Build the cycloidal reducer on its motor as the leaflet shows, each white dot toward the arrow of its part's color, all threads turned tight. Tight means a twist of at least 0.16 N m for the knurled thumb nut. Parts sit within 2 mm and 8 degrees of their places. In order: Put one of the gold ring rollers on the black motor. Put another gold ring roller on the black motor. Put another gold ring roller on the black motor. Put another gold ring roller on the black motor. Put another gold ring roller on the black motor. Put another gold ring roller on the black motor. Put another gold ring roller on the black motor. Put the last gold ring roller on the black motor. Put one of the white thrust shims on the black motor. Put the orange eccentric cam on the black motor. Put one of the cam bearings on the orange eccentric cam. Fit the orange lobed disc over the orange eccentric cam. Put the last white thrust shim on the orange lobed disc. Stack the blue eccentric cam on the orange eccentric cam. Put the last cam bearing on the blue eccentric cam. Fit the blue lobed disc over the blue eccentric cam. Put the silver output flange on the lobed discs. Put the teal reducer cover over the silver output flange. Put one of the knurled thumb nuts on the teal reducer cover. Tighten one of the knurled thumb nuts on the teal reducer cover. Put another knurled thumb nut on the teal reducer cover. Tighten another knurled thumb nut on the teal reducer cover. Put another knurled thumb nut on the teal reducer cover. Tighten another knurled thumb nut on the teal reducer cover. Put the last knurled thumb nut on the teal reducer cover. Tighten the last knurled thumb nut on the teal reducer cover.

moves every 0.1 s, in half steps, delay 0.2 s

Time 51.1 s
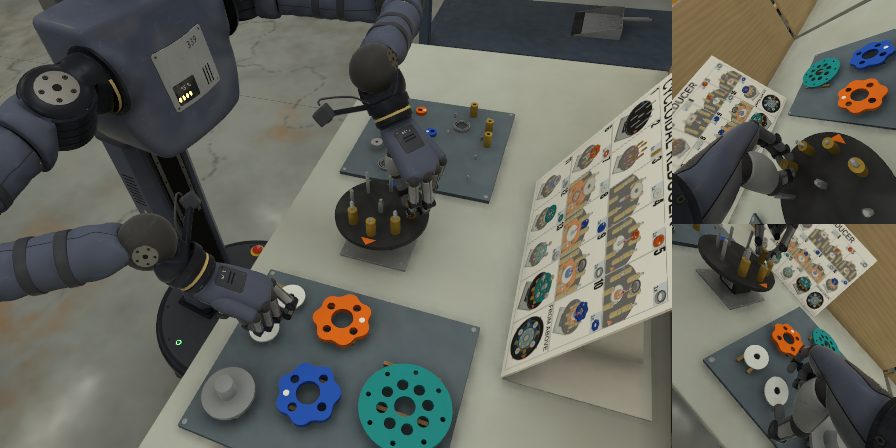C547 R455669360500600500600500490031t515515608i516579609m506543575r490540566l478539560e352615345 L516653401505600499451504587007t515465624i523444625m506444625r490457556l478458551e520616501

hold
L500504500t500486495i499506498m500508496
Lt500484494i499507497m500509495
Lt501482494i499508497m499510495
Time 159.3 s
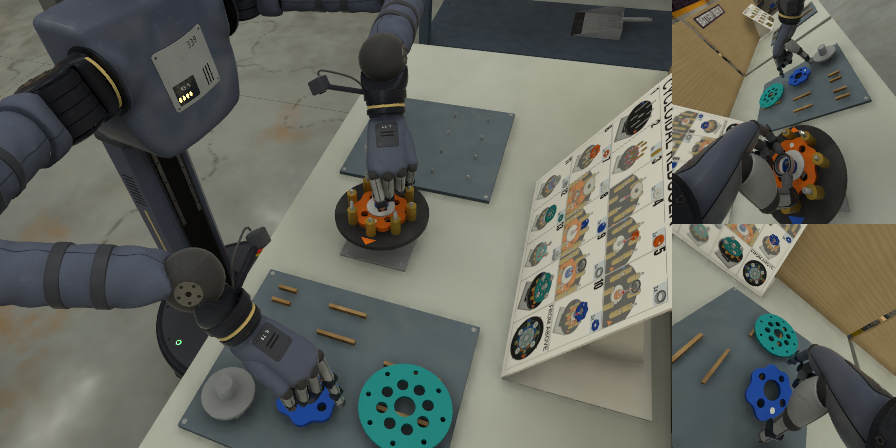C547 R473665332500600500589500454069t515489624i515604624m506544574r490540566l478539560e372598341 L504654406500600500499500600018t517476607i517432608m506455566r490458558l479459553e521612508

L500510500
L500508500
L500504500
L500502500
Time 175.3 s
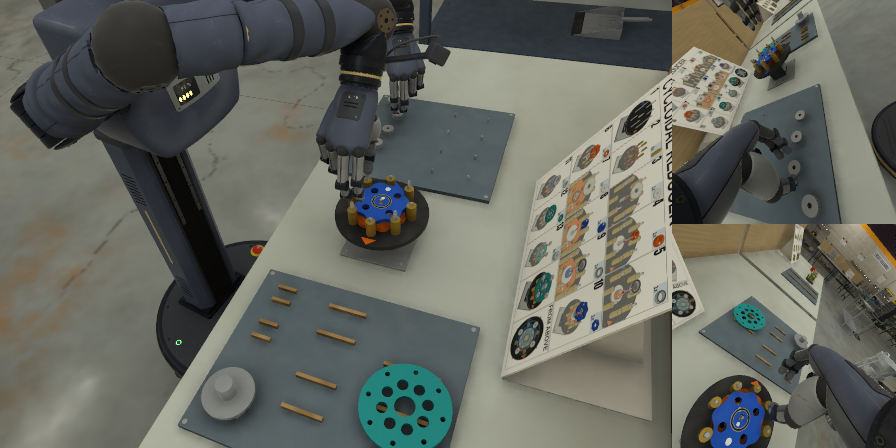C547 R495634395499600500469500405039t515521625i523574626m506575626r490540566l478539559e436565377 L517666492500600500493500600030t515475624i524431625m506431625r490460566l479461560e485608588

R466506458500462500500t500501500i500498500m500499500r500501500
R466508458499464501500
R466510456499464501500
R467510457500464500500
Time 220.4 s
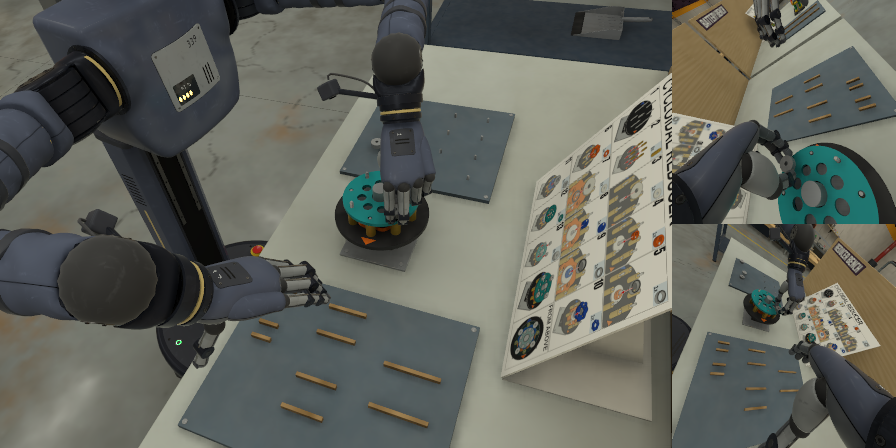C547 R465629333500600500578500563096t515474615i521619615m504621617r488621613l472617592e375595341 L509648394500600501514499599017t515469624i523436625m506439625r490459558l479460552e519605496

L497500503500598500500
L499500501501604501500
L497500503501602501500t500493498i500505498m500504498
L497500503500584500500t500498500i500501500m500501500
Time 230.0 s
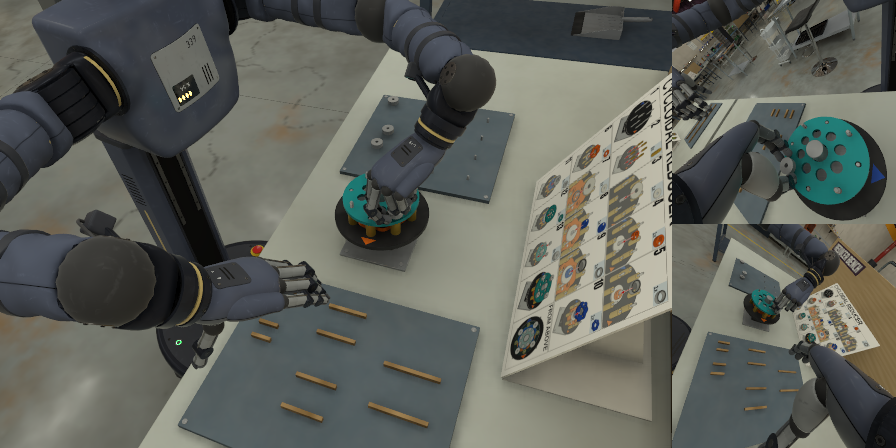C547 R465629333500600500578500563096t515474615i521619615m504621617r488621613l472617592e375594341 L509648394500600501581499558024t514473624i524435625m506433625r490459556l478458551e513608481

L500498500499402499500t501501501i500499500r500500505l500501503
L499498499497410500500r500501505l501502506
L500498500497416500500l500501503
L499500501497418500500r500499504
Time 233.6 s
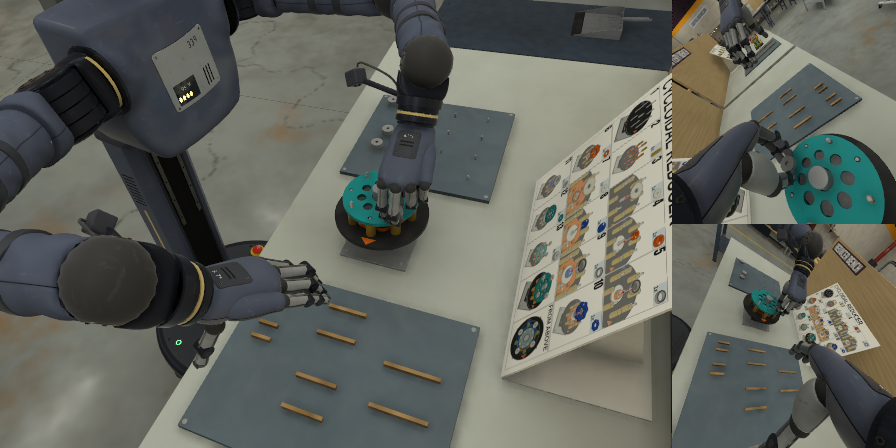C547 R465629333500600500578500563096t515474615i521619615m504621617r488621613l472617592e375595341 L509648394500600500552500585016t514469625i524437626m506438626r490457556l478458551e517610491

L494500502500596500500t501493499i499504499m500503499
L494500502503576500500t500501500i500501500m500501500
Lt500501500i500498500m500498500e471478456
L498500504503490497500t500501499i500496500m500496500e509492516
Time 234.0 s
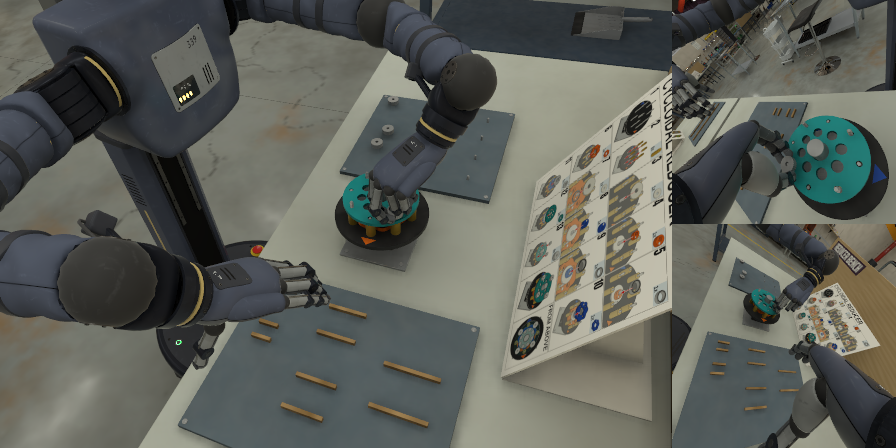C547 R465629333500600500578500563096t515474615i521619615m504621617r488621613l472617592e375595341 L509648393499600499594501534018t514471625i524437626m506439626r489457556l478458551e507610471

L501500504501446499500t500501499i500495500m500495500
L501500504501414499500t501502499i500496500m500495500r500501502l500501501e554508597
L503500503500400500500i500498500m500497500r501503503l501503503
L501498501500400500500t501501500r500502506l500501504e536484589
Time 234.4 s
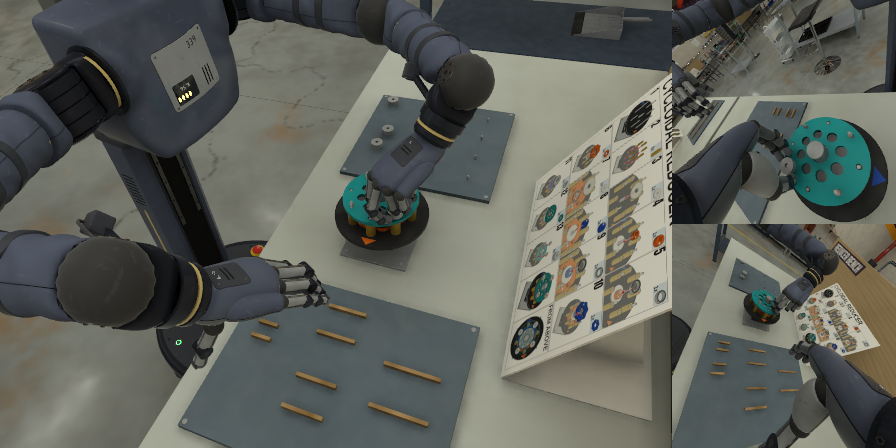C547 R465629333500600500578500563096t515474615i521619615m504621617r488621613l472617592e375595341 L509648394500600501579499561026t514474625i524433626m506434626r490458556l478458551e513610481

L499498501500404500500t500499500i500501500r500501504l501501503
L497498500499408499500t500499500r500500503l501501506
L499500499497412500500r500500502e505448530
L500500500497416500500r500500502e501464513
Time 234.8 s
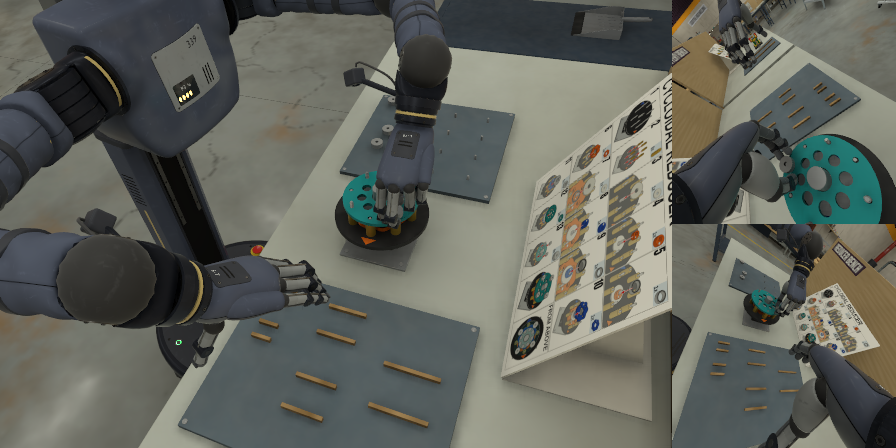C547 R465629333500600500578500563096t515474615i521619615m504621617r488621613l472617592e375595341 L509648394500600501520499598027t515474624i524433626m506432626r490460562l479461556e519605496

L501500501500416500500r500500502e496482493
L500500500500410500500r500500502
L499498499500402500500r500500502
L499498499500396500500
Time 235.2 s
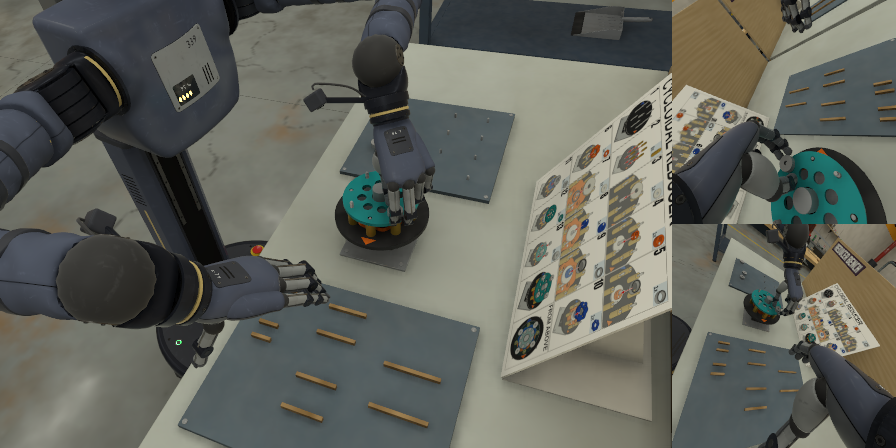C547 R465629333500600500578500563096t515474615i521619615m504621617r488621613l472617592e375595341 L509648394500600500458500591027t515474624i524433626m506432626r490460565l479461559e518598495

L499500499500394500500e465478421
L501500499501392499500
L500498500501392499500
L499500501503400500500t500495500i500506500m500506500e448502418
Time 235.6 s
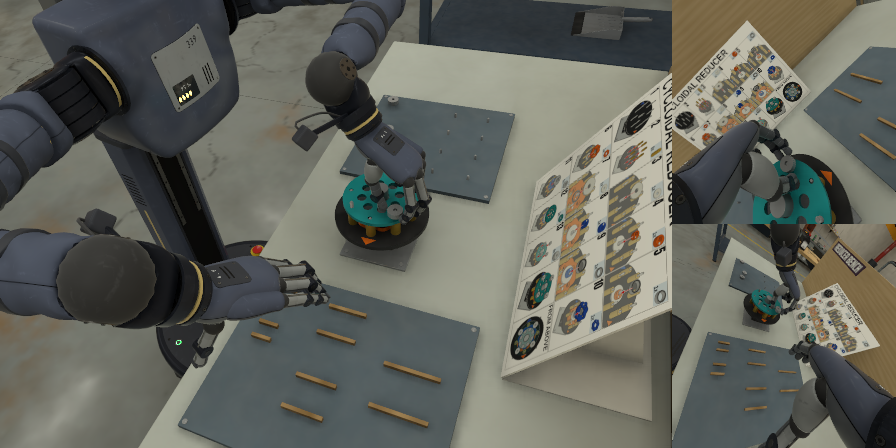C547 R465629333500600500578500563096t515474615i521619615m504621617r488621613l472617592e375595341 L509648394500600499406500535027t515474624i524433626m506432626r490460566l479461559e511594480

L499500501503422500500
L499500501503452500500t500495500i500506500m500506500
L499500501500492500500t501499499i499502499m500501499
L499500501500532500500t502495498i499504498m500502498r500500499
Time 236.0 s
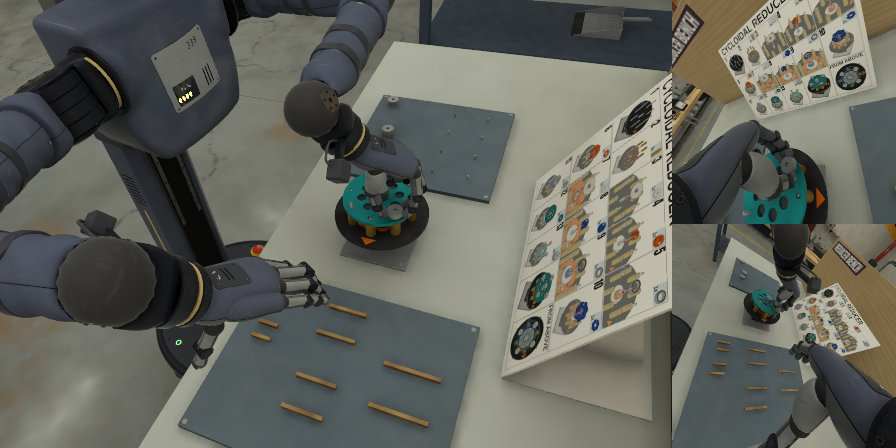C547 R465629333500600500578500563096t515474615i521619615m504621617r488621613l472617592e375595341 L509647394500600500402500479019t514471625i524437626m506437626r490460566l479461559e503595467

L500500503501572501500t502490498i499506498m500504498r500500497l500500498
L499500501501598501500t501488497i499508498m500505498l501500497e548490578
L499500501500608500500r500500497
L499500501500610500500t500489497r500500497l501499497
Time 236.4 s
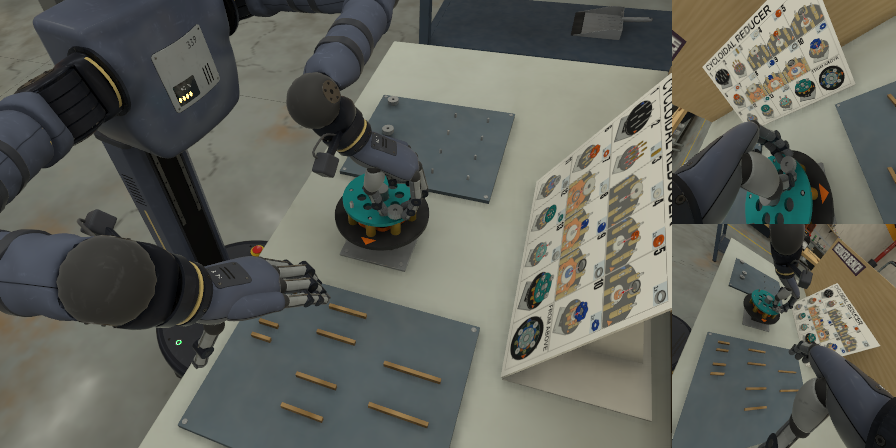C547 R465629333500600500578500563096t515474615i521619615m504621617r488621613l472617592e375595341 L509648394500600501403500524017t516469624i524437626m506438625r490460563l479461558e510594477

L499500501499610501500i498508497m500505498r500500497e538518582
L499500501499606501500r500500497l500500498
L499500501499598501500r500499497l500500498e518516551
L499498501499590501500
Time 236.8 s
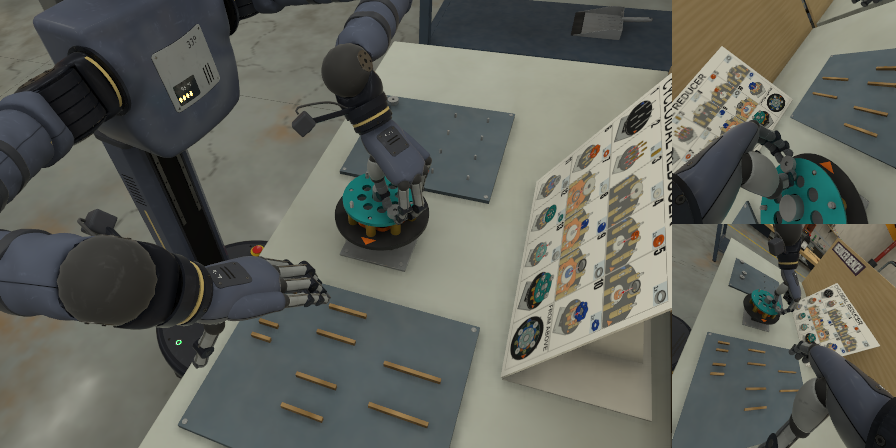C547 R465629333500600500578500563096t515474615i521619615m504621617r488621613l472617592e375595341 L509648394501600501450500587017t515469624i524437625m506438625r490460560l479460555e517597494

L499498501499586501500i499509498r500499498l500499498
L499500501500586503500
L497498500501586501500
L497498500501592501500r499499499l500499499e486552454
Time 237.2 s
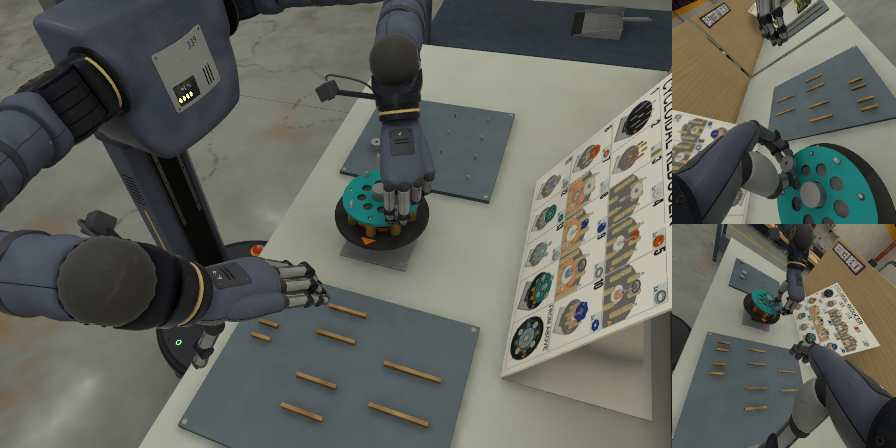C547 R465629333500600500578500563096t515474615i521619615m504621617r488621613l472617592e375595341 L509648394501600500513500599017t515469624i524437626m506438625r490459557l479460552e519604497

L499500501500598500500
L499500501499604501500
L497500503500604500500t501492498i499506498m500504499r500499499
L497498503500586500500t500497499i499502499m500501499r501500500
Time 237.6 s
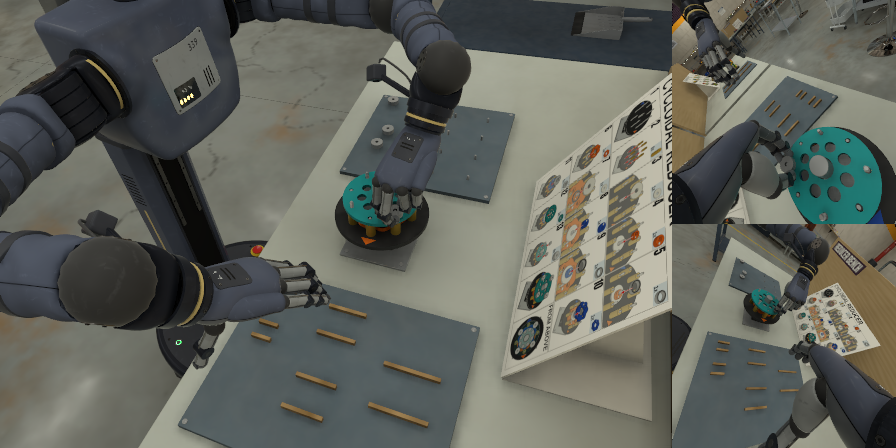C547 R465629333500600500578500563096t515474615i521619615m504621617r488621613l472617592e376596341 L509648394500600500574500567016t514469624i524438626m506438625r490458557l478459551e514612483

L497498503500558500500t500501500i500499500m500499500r500501500e459474432
L499498501501512499500t501501500i500497500m500497500
L500498503500466497500t500502500i500496500m500496500
L501502504500428497500i500496500e552512582
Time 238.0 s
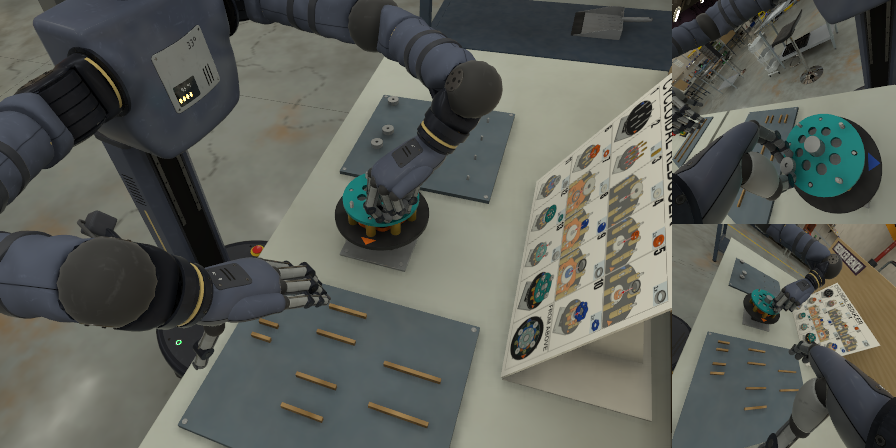C547 R465629332500600500578500563096t515474615i521619615m504621617r488621613l472617592e375594341 L509647394499600500595501532021t514473625i524437625m506437625r490459556l478459551e507609470

L503500503500406500500m500498500
L501500501500398500500
L500498500499400499500t501500500i500499500r500500502l500501501e531478580
L497496500497406500500r500499505l501503503
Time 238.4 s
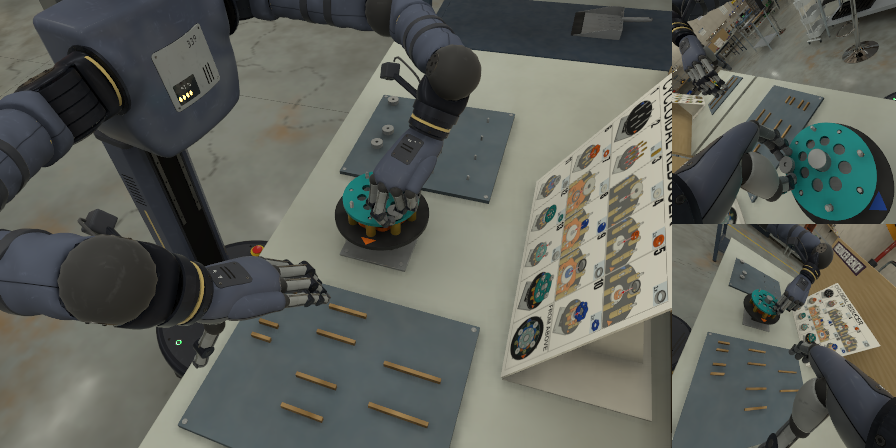C547 R465629333500600500578500563096t515474615i521619615m504621617r488621613l472617592e375595341 L509648394500600501559499581025t514473624i524433625m506434625r490459556l478459551e516610488

L499498501497412500500l501502505e510450542
L500500500497414500500m500499500r500500503
L500498500499416501500r500500502e499476501
L499498499499414501500i499500500r500500502l500500502
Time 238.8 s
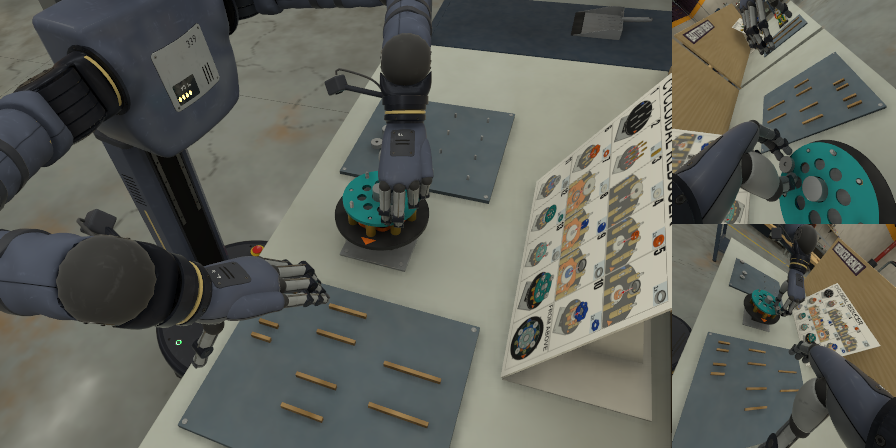C547 R465629333500600500578500563096t515474615i521619615m504621617r488621613l472617592e375595341 L509648394501600500496500600026t515473624i524433625m506433625r490459561l479461556e519601497

L499500499500406500500r500500502
L500500500501400499500r500500502l500500502
L500500500500394500500r500500502
L500500500500392500500l500500502
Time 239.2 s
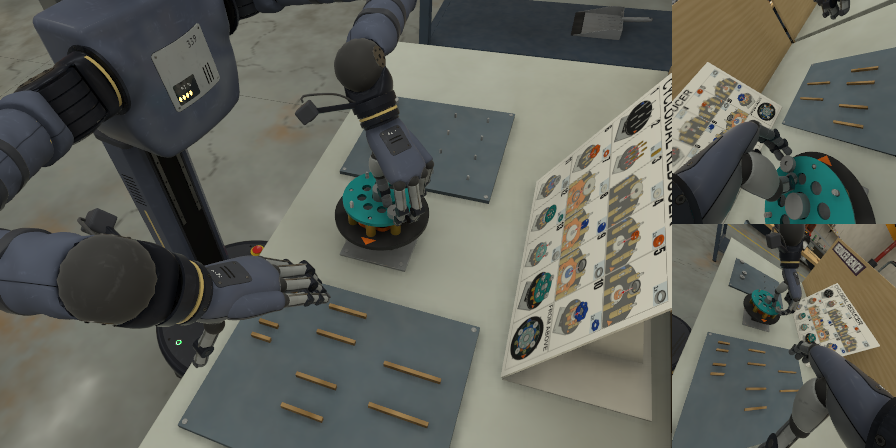C547 R465629333500600500578500563096t515474615i521619615m504621617r488621613l472617592e375595341 L509648394500600500434500575026t515473624i523432625m506433625r490459564l478461558e516597491

L500500500501392499500r500501501e453490411
L499500499503394500500t500498500i500503500m500502500r500501501
L497498500503412500500t500495500i500505500m500504500
L499500501503434500500i500505500
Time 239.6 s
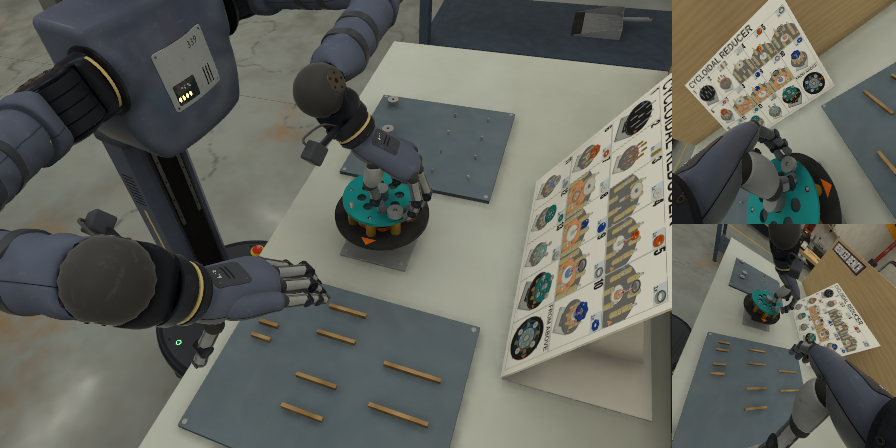C547 R465629333500600500578500563096t515474615i521619615m504621617r488621613l472617592e375595341 L509648394500600499400500507025t515473624i523433625m506433625r490459566l478461560e508596474

L500502503503462500500t500495500i500505500m500504500
Lt501501500i500500499m500504500
L500500503500496500500t501497499i500502499m500501500
Lt501491498i499504499m500501499r500500499l501499499
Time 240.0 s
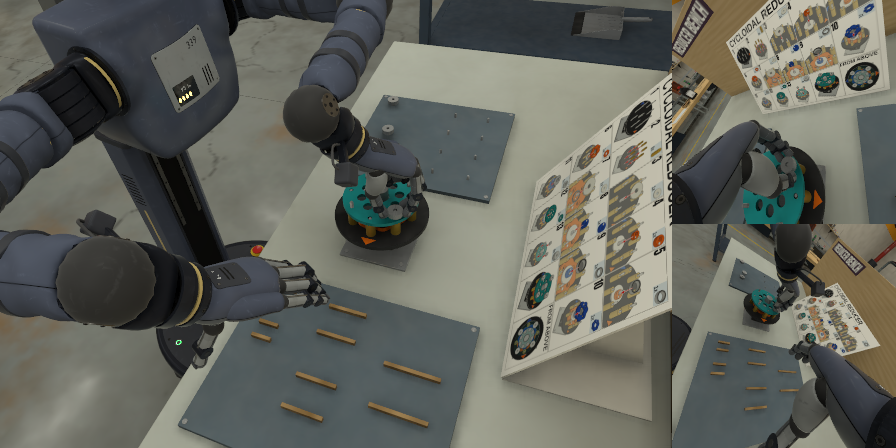C547 R465629333500600500578500563096t515474615i521619615m504621617r488621613l472617592e375595341 L509647394500600500403500475019t514471625i524437626m506437625r490460566l478461560e502597466

Lt501486496i499507498m500503498r500500497l501499497
L499500501500502500500t502484496i499508498m500505498
L499502501500512500500t503476491i498513496m500509496r500500497l501500497
L501504501500526500500t504469487i497517494m499513494r500500497e513490518
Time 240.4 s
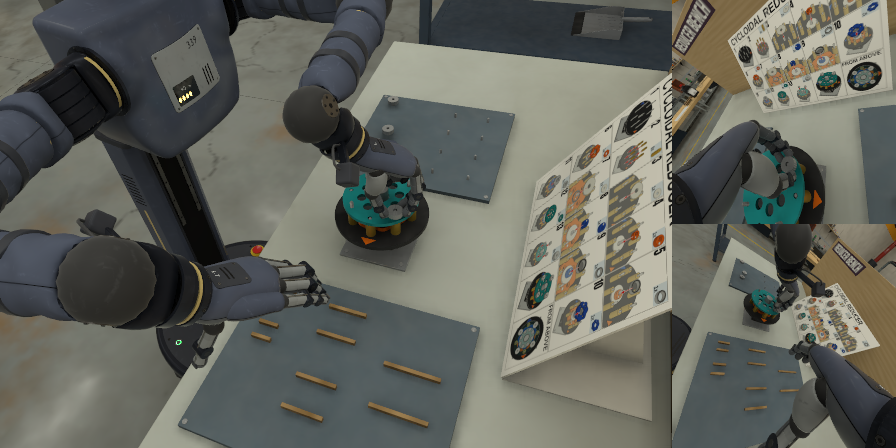C547 R465629333500600500578500563096t515474615i521619615m504621617r488621613l472617592e375595341 L509648394500600500403500475017t515469624i524437625m506437625r490460563l479460557e503597466

L501504501501556501500t503476491i497515495m499510496l500500498
L501504501501586501500r500500497l500500498
L501504501500604500500t503473489i497516494m500511495l500500498e550498584
L501504501499608501500t503470487i497517494m500512495r500499497l500499498
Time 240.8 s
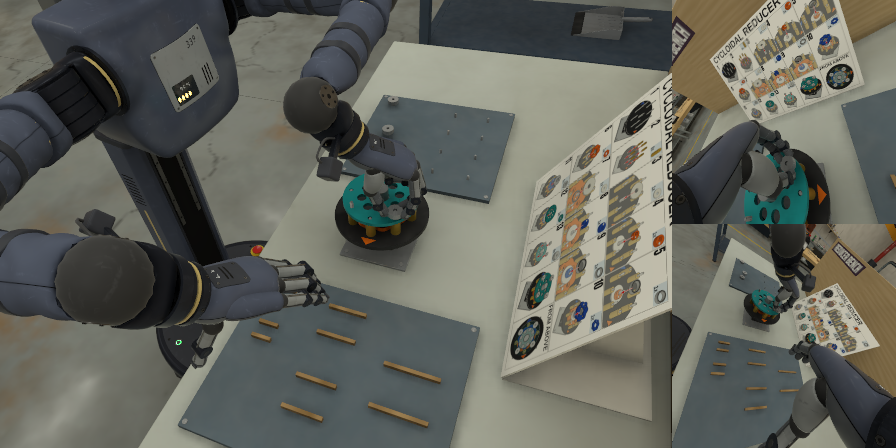C547 R464629333500600500578500563096t515474615i521619615m504621617r488621613l472617592e375595341 L509648394500600501401500514015t515468624i524437625m505438624r490460560l479460555e508596475

L501504501500608503500l500499498
L500504500501608501500r500499498l500499498e534524577
L500504500500602500500i497518493r500499498e522516558
L500504500499592501500e514512543
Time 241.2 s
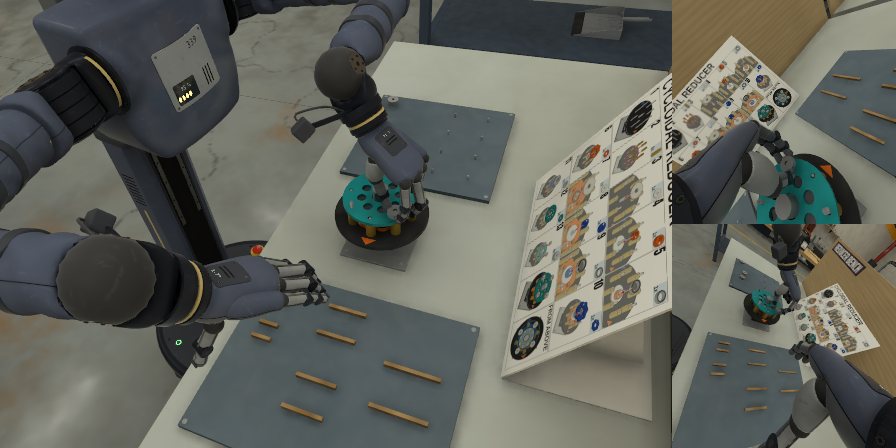C547 R465629333500600500578500563096t515474615i521619615m504621617r488621613l472617592e375595341 L509648394500600501440499580015t514467624i524437625m505438624r490459557l478459552e517598492

L500504500499584501500
L499502499499576501500t503471487m501512494r499498499l500499499
L499502499499566501500
L496502498499552501500
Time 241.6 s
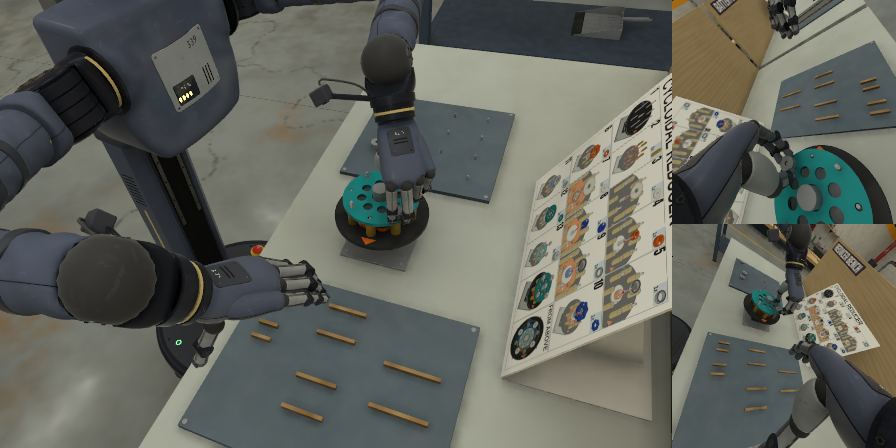C547 R465629333500600500578500563096t515474615i521619615m504621617r488621613l472617592e375595341 L509648394501600501498500600014t517467624i524437625m505439624r490458556l478459551e519602497

L495502497500542500500t497471487m500510496
L493502498500538500500
L492502500501538501500t493471487
L493502498501538501500
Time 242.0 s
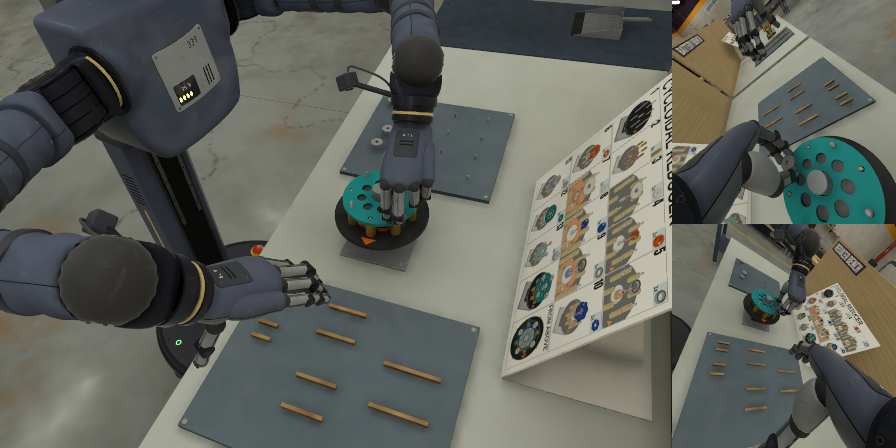C547 R465629333500600500578500563096t515474615i521619615m504621617r488621613l472617592e376595341 L510648394501600500530500595014t521467624i524437625m505440624r490457555l478458551e519607495

L494502500500538500500
L494502500500538500500t491471487e492504475
L494502500501538501500
L499502499500538500500e489498470
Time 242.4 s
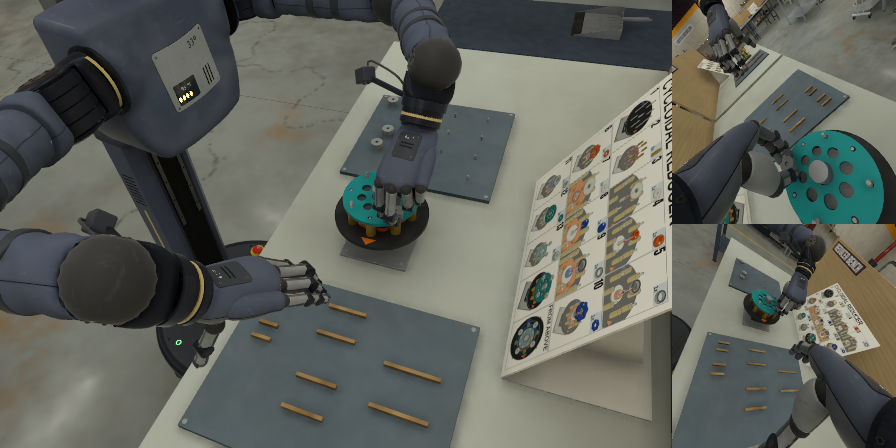C547 R465629333500600500578500563096t515474615i521619615m504621617r488621613l472617592e375595341 L509648394501600500557500582013t521467624i524439625m505439624r490457555l478458551e517610490

L499502499499538501500t490471487i498514495m501511495
L497502497500538500500
L496502498501538501500t489471487
L494502500501538501500
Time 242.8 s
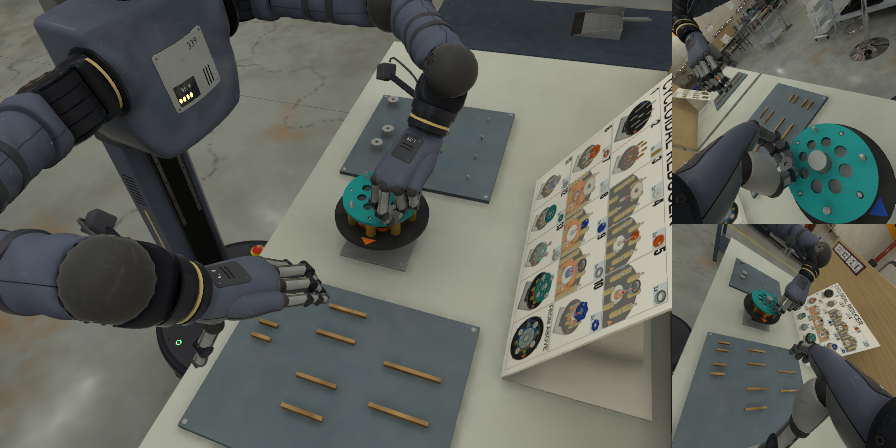C547 R465629333500600500578500563096t515474615i521619615m504621617r488621613l472617592e376595341 L509648394500600500574500567013t518467624i525439625m505440624r490457555l478458551e515610484

L493502501500538500500
L493502501500540500500
L493502501501540501500t490471487i496516494
L491502502503540500500e470486452
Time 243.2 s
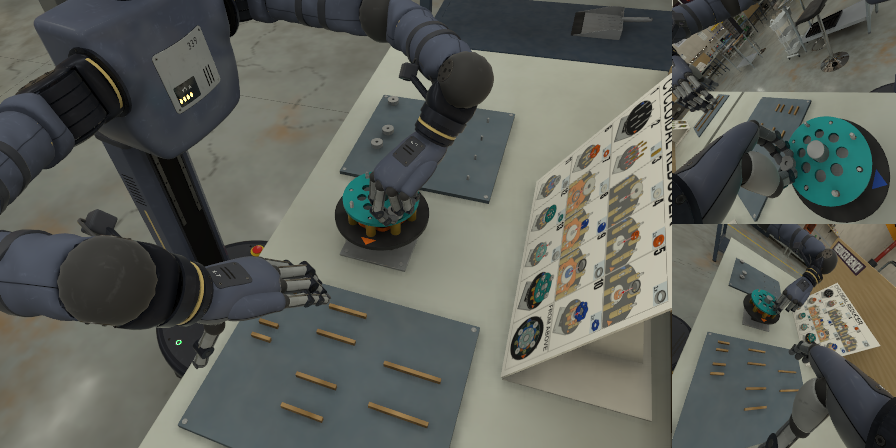C547 R465629333500600500578500563096t515474615i521619615m504621617r488621613l472617592e376595341 L509648394500600499589500546014t519467624i525438625m505440624r490457555l478458551e510610476

Re500494500 L493502504501534499500t487471486i497518493m501508496e474480462
L493502504501520499500
L497502500500508500500i498516494
Li498510496m501513494
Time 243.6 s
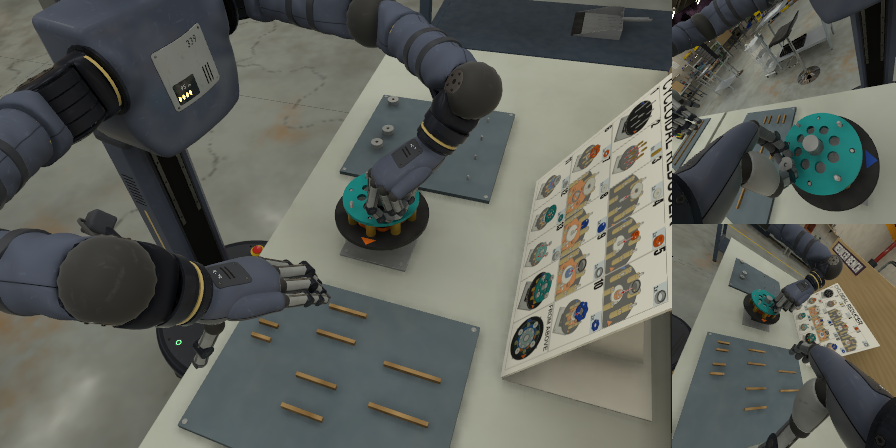C547 R464629333500600500578500563096t515474615i521619615m504621617r488621613l472617592e375595341 L509648395500600500596500527013t517467624i524442624m505438625r490457555l478458551e505607469

hold
L500500497500500500500
hold
hold
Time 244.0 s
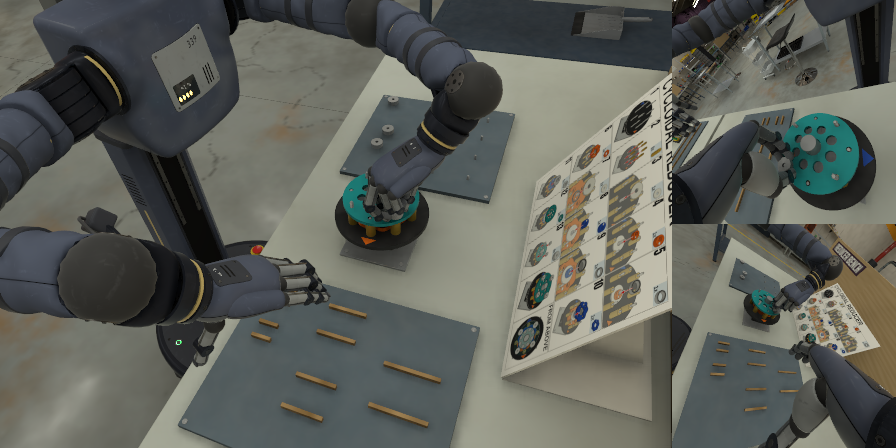C547 R465629333500600500578500563096t515474615i521619615m504621617r488621613l472617592e375594341 L509648395500600500596500526013t516467624i524443624m506436625r490457555l478458551e506607469

hold
Lt493480492i498506498m500511496
Lt497494498i499502499m500503499
Lt500501500i500499500m500499500
Lt499502500i500498500m500498500
Lt499503500i500497500m500496500
Lt498505500i500495500m500496500
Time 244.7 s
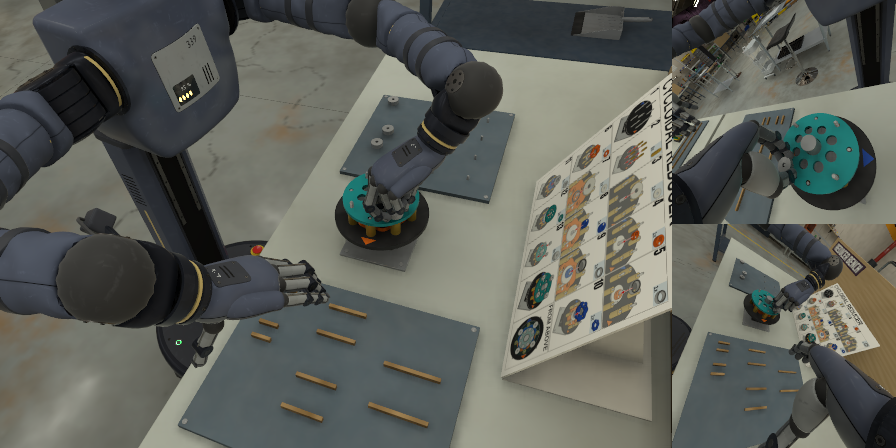C547 R465629333500600500578500563096t515474615i521619615m504621617r488621613l472617592e375594341 L509648395500600500596500526016t518468624i525440624m506435625r490457555l478458551e506607469

Lt498509500i500490500m500493500r500501502l500501501
Lt498507500i499490501m500497500r500502506l501502505
Lt499504500i499494501r500502504l501502504
Lt499500500i500499500r500502506l501501506
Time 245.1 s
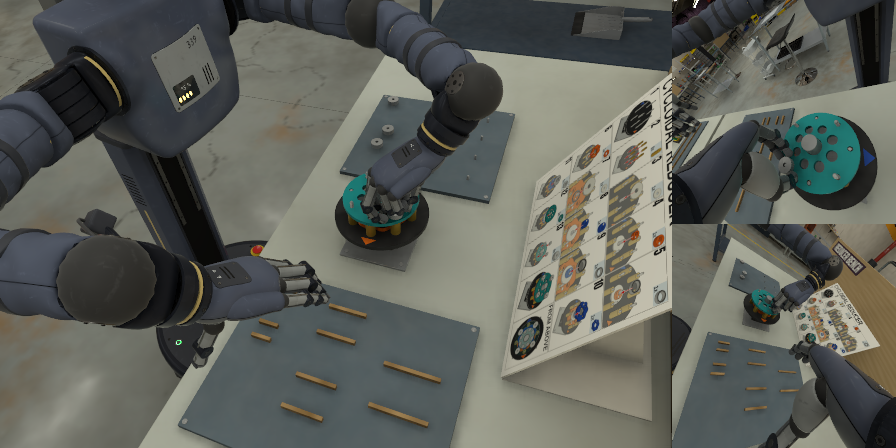C547 R465629333500600500578500563096t515474615i521619615m504621617r488621613l472617592e375594341 L509648394500600500597500526031t516476624i524432625m506429625r490457557l478459551e505607469

Li500501500r500501505
L499498499r500501505l500500504
L499496499500494500500r500500502
L499496499500464500500r500500501e531494547
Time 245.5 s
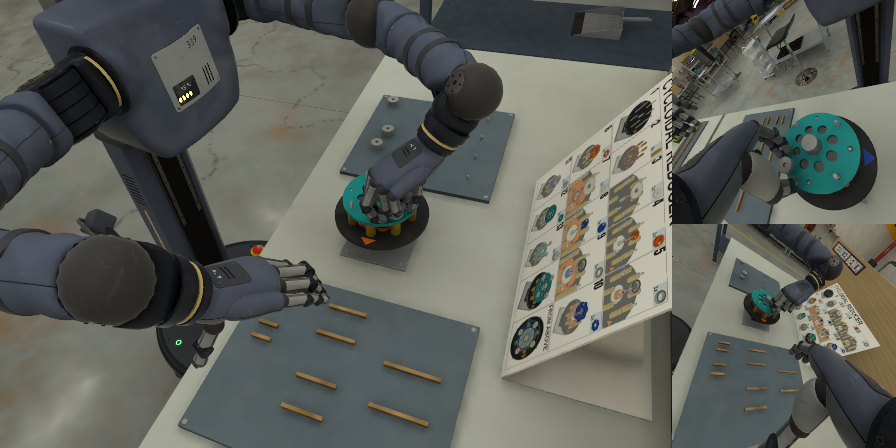C547 R465629333500600500578500563096t515474615i521619615m504621617r488621613l472617592e375594341 L509648394500600500597500526033t515477624i524429625m506429625r490460564l479461558e505607469

L501498501499430499500
L501498504499410499500
L501500504499402501500
L499498501499404501500e531472583
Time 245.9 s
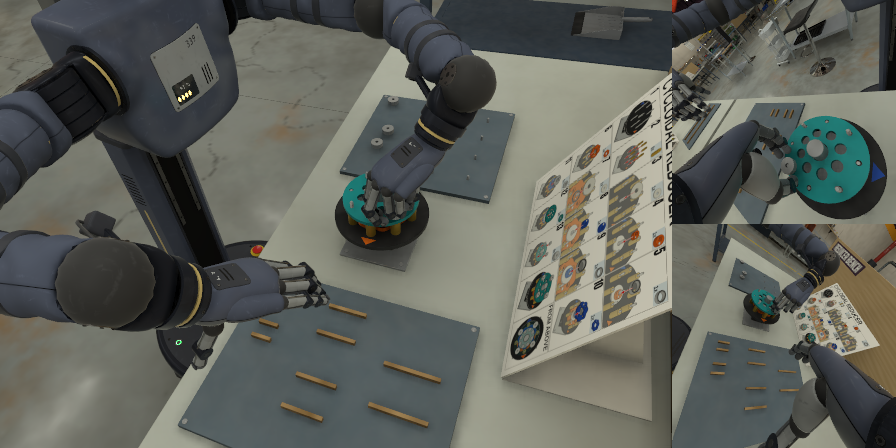C547 R465629333500600500578500563096t515474615i521619615m504621617r488621613l472617592e375594341 L509648394501600501577498564033t515477624i524429625m506429625r490460566l478461559e514606483

L496498498499410501500
L496498498497416500500e506440543
L499500501497420500500
L501498501499426501500
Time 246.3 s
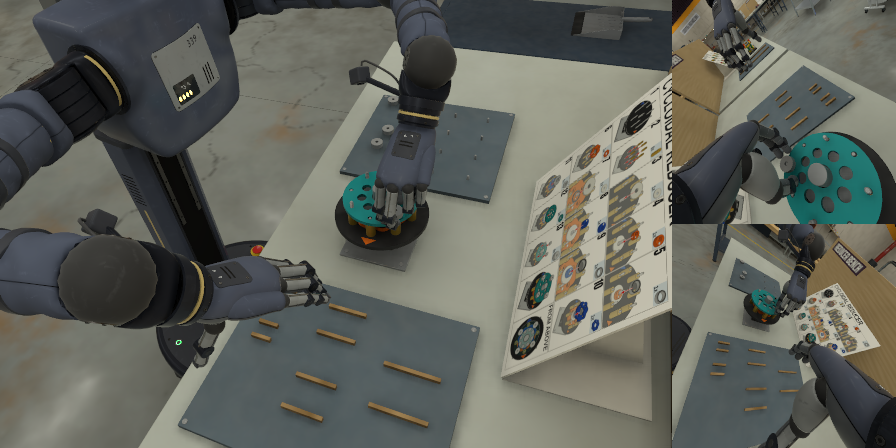C547 R465629333500600500578500563096t515474615i521619615m504621617r488621613l472617592e375594341 L509648394500600501527499596033t515477624i524430625m506429625r490460566l478460559e518598496

L500500500499450501500
L499504499
L500506500
hold
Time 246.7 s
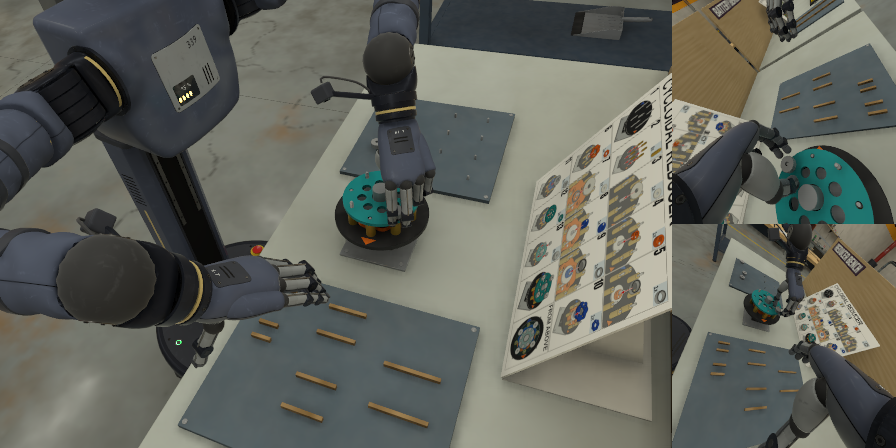C547 R464629333500600500578500563096t515474615i521619615m504621617r488621613l472617592e375595341 L509648394500600500484500599033t515477624i524430625m506429625r490460566l478460559e517589497

hold
hold
Lt500498500i500503500m500503500
Lt500496500i500505500m500504500
